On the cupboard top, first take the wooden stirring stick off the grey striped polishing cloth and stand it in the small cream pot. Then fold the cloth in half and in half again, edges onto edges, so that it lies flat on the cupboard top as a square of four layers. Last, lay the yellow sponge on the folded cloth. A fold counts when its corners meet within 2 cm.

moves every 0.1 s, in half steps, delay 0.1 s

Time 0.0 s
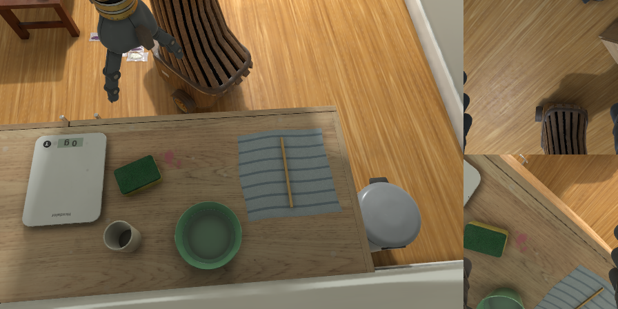C569 R457624346500600500565500576126t500425645i523574647m500574647r477574647e393523383 L642624444500600500435500424126t500576645i523426647m500426647r477426647e576573500

hold
R500504500 L500504500
R500514500e500516500 L500514500e500516500
R500528500e500530500 L500528500e500530500
R500542500e498540500 L500542500e500540500
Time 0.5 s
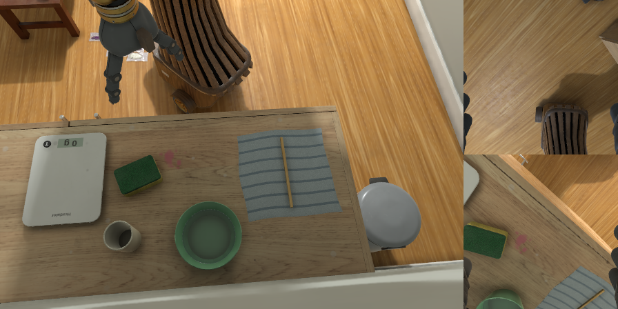C569 R457627346500600500565500576126t500425645i523574647m500574647r477574647e393526383 L642628445500600500435500424126t500576645i523426647m500426647r477426647e576577500

R500554500e494558505 L500552500e498546500
R500554500e489568509 L500552500e498546500
R502548500e493560507 L498548500e498546500
R502546500e493564509 L498546500e498544500
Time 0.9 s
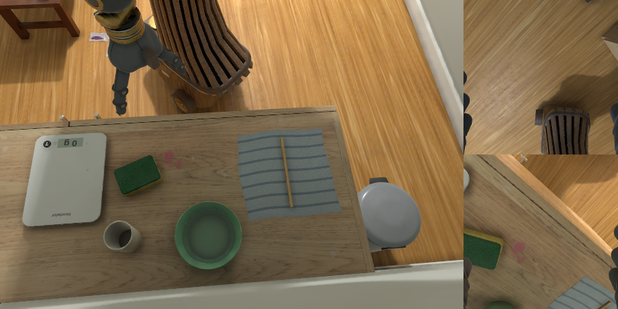C569 R457639346501600500565500576126t500425645i523574647m500574647r477574647e391539384 L642639444500600500435500424126t500576645i523426647m500426647r477426647e576587500

R502546500e498548502 L500544502e500544500
R502544500e504532496 L500542502e500544500
R502544500e504534498 L500542500e500544500
R502538500e509522491 L500538500e500544500
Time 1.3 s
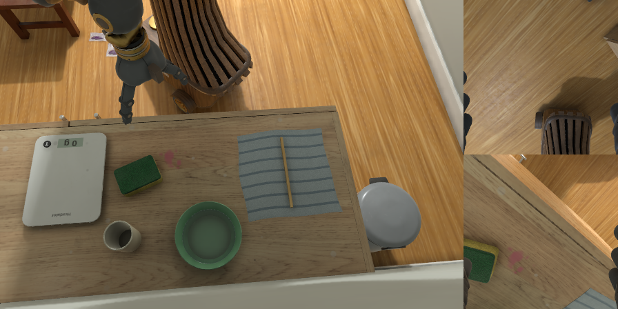C569 R457649346501600500565500576126t500425645i523574647m500574647r477574647e391549384 L642649445500600500435500424126t500576645i523426647m500426647r477426647e576597500

R502526500e511512491 L500526500e500538500
R500512500 L500510500
hold
hold
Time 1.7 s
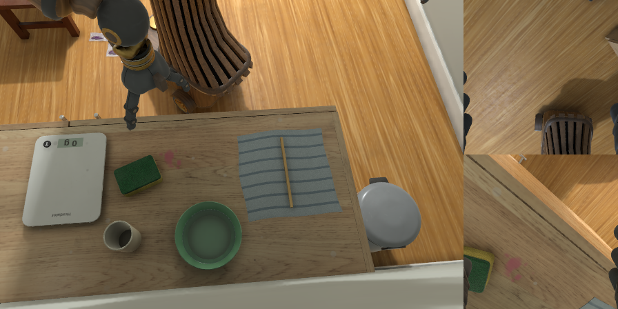C569 R457652346500600500565500576126t500425645i523574647m500574647r477574647e393551383 L642652444500600500435500424126t500576645i523426647m500426647r477426647e576602500

hold
hold
hold
Ri500504498r500504498
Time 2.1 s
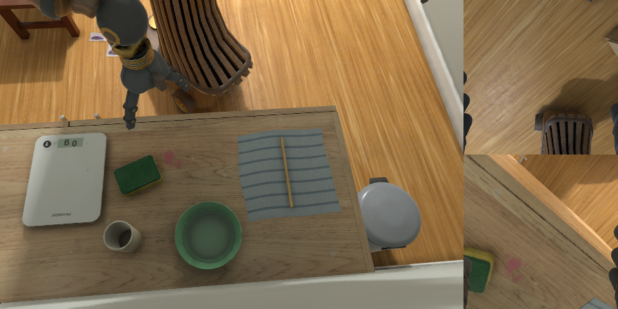C569 R457652346500600500565500576126t500425645i523574647m500574647r477574647e393551383 L642652444500600500435500424126t500576645i523426647m500426647r477426647e576601500

Ri500513494r500513494
Ri500518490r500518490
Ri500524485r500524485
Ri500516489r500516489
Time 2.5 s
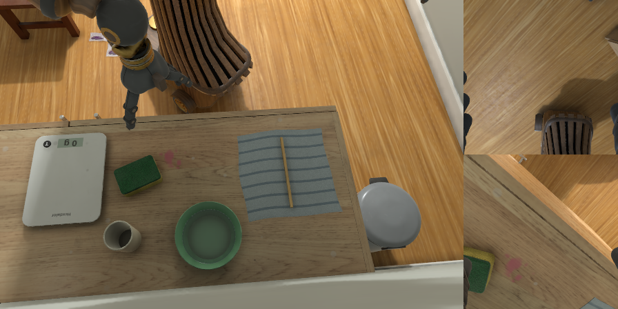C569 R457652346500600500565500576126t500425645i523592637m500574647r477592637e393551383 L642652444500600500435500424126t500576645i523426647m500426647r477426647e576601500

Ri500510492r500510492
Ri500504496r500504496
hold
Rt500503500m500497500
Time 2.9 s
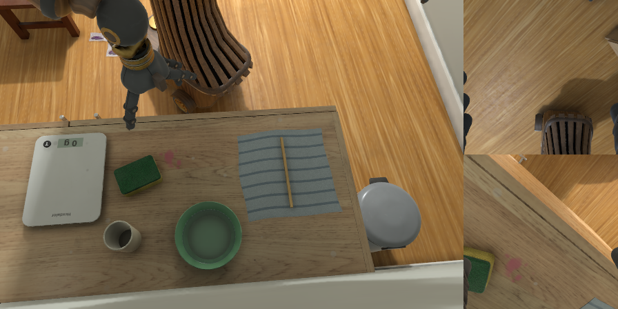C569 R457652346500600500565500576126t500424645i523602630m500574647r477602630e393551383 L642652444500600500435500424126t500576645i523426647m500426647r477426647e576601500

R504500500500502498500t500512500m500489500
R508500497500502496500i500501500m500488500r500501500e500496500
R508500495497504494500t500510499m500489499e502502500
R510500495497504494500t500508499m500490499e494512505
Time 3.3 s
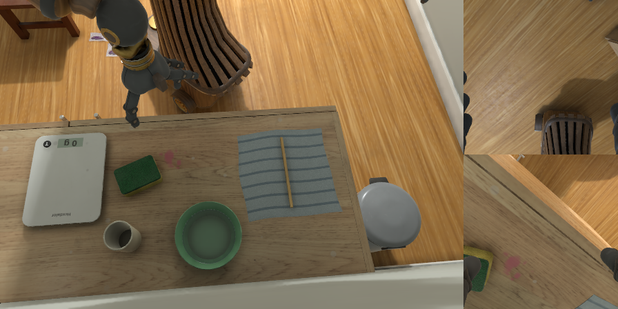C569 R459653346502600499566499575107t500436645i523603628m500561647r477603628e393551383 L642652444500600500435500424126t500576645i523426647m500426647r477426647e576601500

R512500495497506492500t500507500m500489500e496514502
R515500492497508490500t500506500m500488500e498512502
R519500490497508490500t500506500m500487498e489528511
R523502490497508488500t500507499m500488493e486554518
